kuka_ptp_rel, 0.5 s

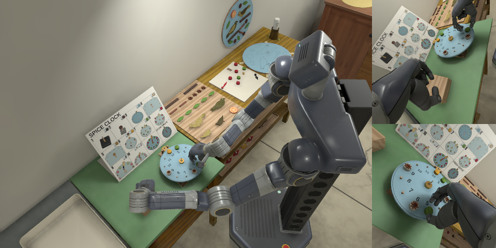R joints -5 30 -53 93 -15 -110 83, 441 -11 74, 0 0 -100, 84 -55 0, 28, tips 15 26 124, 24 69 125, 7 68 125, -10 40 64, -21 39 58. L joints 15 63 -4 41 42 -103 -84, 616 220 157, 0 0 -100, -14 99 0, 9, tips 17 -30 106, 18 -64 108, 7 -44 74, -10 -40 66, -21 -39 60. Torso joints 607. Base. Camera 353 738 1296, 11 -62 -77, -99 -9 -7

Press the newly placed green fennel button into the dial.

R: PTP_REL {A1 2.40, A2 -0.80, A3 0.54, A4 -1.93, A5 -0.05, A6 3.87, A7 -1.69}
R: GRIP(28.6)
R: SET_thumb({thumb_x -0.2, thumb_y -1.1, thumb_z 0.0})
R: SET_index({index_x -1.0, index_y -0.1, index_z 0.0})
R: SET_ring({ring_x 0.1, ring_y 0.2, ring_z 0.9})
R: SET_little({little_x -0.1, little_y 0.1, little_z 1.2})
L: PTP_REL {A1 -0.03, A2 0.19, A3 -0.02, A4 -0.45, A5 -0.02, A6 0.17, A7 -0.13}
L: GRIP(9.2)
